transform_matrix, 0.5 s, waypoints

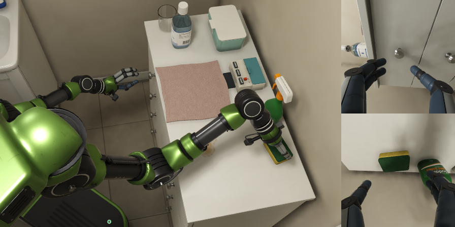R 610 -592 949, 44 -30 -85, 56 83 0, 118, tips 0 -68 146, 12 67 147, -12 67 147. L 652 51 736, 84 -55 0, 0 0 -100, 51, tips 0 35 145, 12 -33 147, -12 -33 147. Camera -30 -550 2012, 42 25 -87, 56 -83 3
right matrix: -0.704 0.557 0.440 0.610 0.473 0.830 -0.295 -0.592 -0.530 0.000 -0.848 0.949; gripper: 0.118; thumb: 0.000 -0.068 0.146; index: 0.012 0.067 0.147; middle: -0.012 0.067 0.147
left matrix: -0.547 0.000 0.837 0.652 -0.837 -0.001 -0.547 0.051 0.001 -1.000 0.000 0.736; gripper: 0.051; thumb: 0.000 0.035 0.145; index: 0.012 -0.033 0.147; middle: -0.012 -0.033 0.147

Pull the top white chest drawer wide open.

right matrix: -0.704 0.557 0.440 0.611 0.473 0.830 -0.295 -0.592 -0.530 0.000 -0.848 0.949
left matrix: -0.554 -0.002 0.833 0.697 -0.833 0.000 -0.554 0.000 0.001 -1.000 -0.001 0.732; index: 0.012 -0.034 0.147; middle: -0.012 -0.034 0.147
